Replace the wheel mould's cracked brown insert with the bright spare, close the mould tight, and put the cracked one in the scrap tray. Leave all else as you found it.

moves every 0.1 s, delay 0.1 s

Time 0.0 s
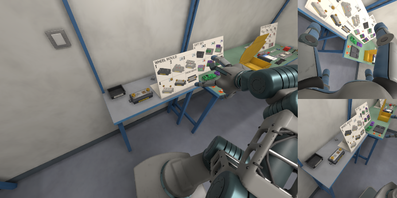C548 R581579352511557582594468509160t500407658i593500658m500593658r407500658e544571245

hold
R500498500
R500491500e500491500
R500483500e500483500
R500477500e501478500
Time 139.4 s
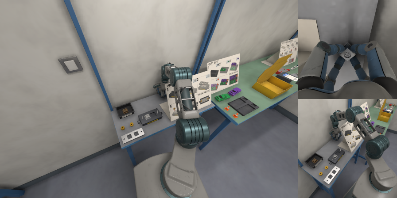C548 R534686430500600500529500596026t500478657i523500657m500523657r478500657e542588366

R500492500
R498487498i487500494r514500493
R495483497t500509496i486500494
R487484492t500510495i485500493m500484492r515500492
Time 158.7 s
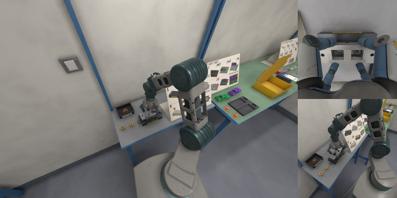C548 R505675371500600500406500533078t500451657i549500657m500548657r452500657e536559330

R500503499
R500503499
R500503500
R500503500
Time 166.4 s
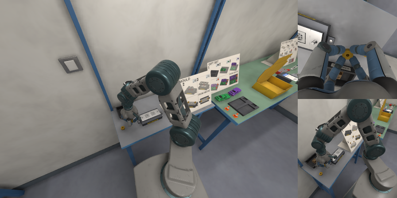C548 R472673355499600500400499496022t500480657i521500656m500521657r480500657e517559326

R534486516500482499500t500513493i480500490m500479488r520500489
R545494521500477499500
R551498524500473500500
R554500525500472500500
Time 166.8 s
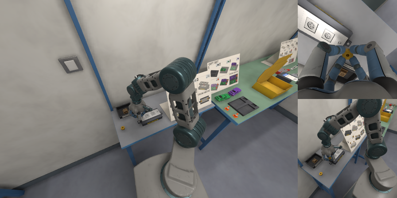C548 R489669363500600500407500464021t500480656i521500656m500520657r481500656e530557326

R554500525500472500500
R552500524500472499500e529504504
R549500523500474499500
R540501519500479500500
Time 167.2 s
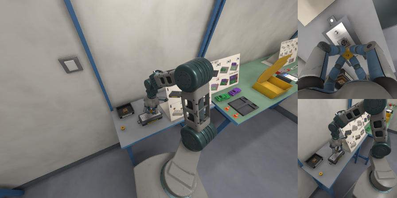C548 R511669374500600500428500431021t500480656i521500656m500520657r481500656e542558328

R528503514501485500500
R515505508501491500500
R506505503
R501504500t500511495i483500491m500481490r517500491
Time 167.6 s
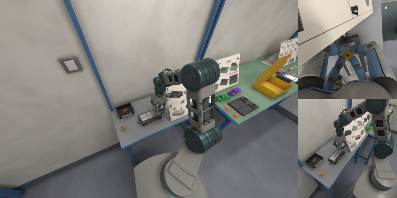C548 R519671378499600500439500420021t500480656i521500656m500520657r481500656e545559329

Rt500509497i487500494m500485493r513500494
hold
Rt500509496
hold
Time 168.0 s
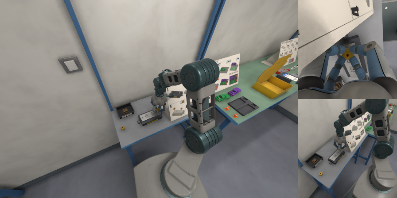C548 R519672378499600500439500421022t500480657i521500656m500521657r480500657e545559329

R499500501
R499502501
R499504501
R499505500
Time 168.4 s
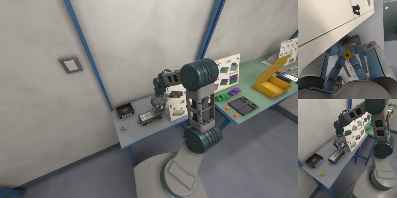C548 R519673378500600500439500421022t500480657i521500656m500521657r480500657e545560330

R500505500
R500504500
R500504500
R500504500
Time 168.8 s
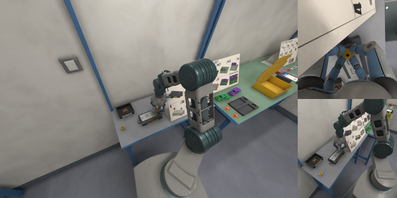C548 R519675378500600500439500421022t500480657i521500656m500521657r480500657e544560331

R500504500
Rt500510495i485499493m500484491r515499492
Rt500511495i483499492m500481490r517499491
Rt500513494i481499491m500479489r519499490
Ri480499489m500478488r520499489
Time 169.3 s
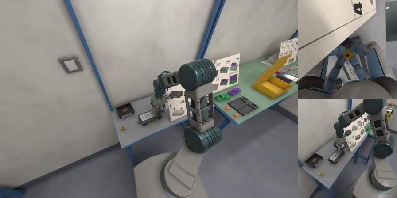C548 R519675378500600500439500421021t500480657i521500657m500520657r481500656e544561332

Rr520499489
R500501500500505499500i480499490
R500501500500512499500
R500501500500522499500
R500501500500533500500
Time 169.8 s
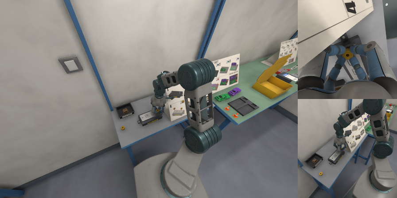C548 R519675378501600500426501432021t500480657i521500656m500520657r481500656e543560332

R500501500500544500500
R500501500500553500500
R500501500500557500500
R500501500500558500500
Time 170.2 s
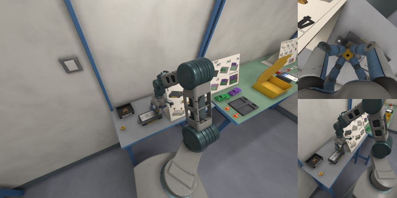C548 R519675378501600500400501498021t500480657i521500656m500520657r481500656e542560332

R500501500500558500500
R499501500500558500500
R499501500501558500500
R499501500501557500500e499500500
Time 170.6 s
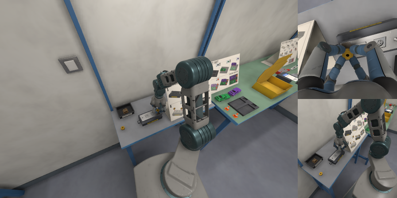C548 R519675378501600500432500574021t500480657i521500656m500520656r481500656e540559333

R499501500500557501500
R499501500500558501500
R499501501500558500500
R499501501501557500500
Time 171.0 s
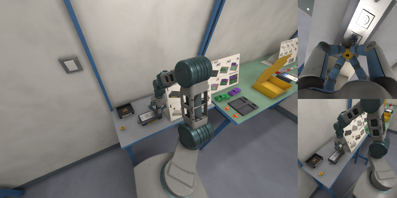C548 R519676378501600500510500600021t500480657i521500656m500520656r481500656e540558333

R499501501501557500500t500514493i481499490r520499489
R499501501501557500500
R499501501501557500500
R499501501501557501500
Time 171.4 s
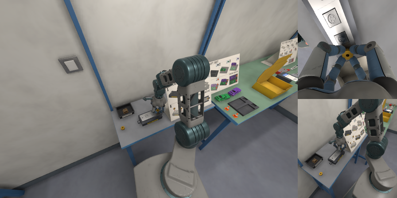C548 R519676378501600500581499559021t500480656i521500656m500520657r481500656e537557333

R499501501501558501500i481499490r520499489
R500501502501558500500i481499490r520499489
R500501502501557500500i481499490r520499489e496500501
R500501501501555500500i481499490r520499489
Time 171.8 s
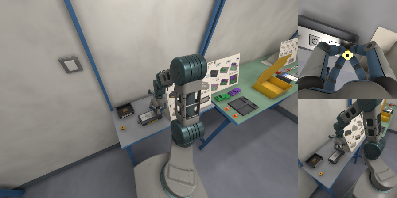C548 R519676378501600500598499479021t500480656i521500656m500520657r481500656e536556333

R500501501500536500500i481499490r520499489
R500501501500515500500i481499490r520499489
Ri481499490r520499489
Ri481499490r520499489
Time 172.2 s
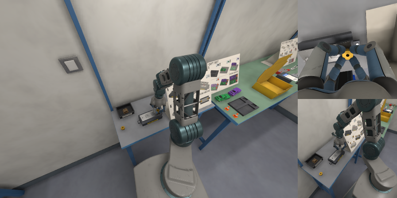C548 R519676378500600500586500448021t500480656i521500656m500520657r481500656e535556333

Ri481499490r520499489
R500501501500499499500t500507496i489499495m500488494r511499494
R500501501500498500500t500501500i499500500m500499500r501500500
R500501501500494500500t500498500i502500500m500502500r498500500
R500501501500486500500t500496500i504500500m500504500r496500500
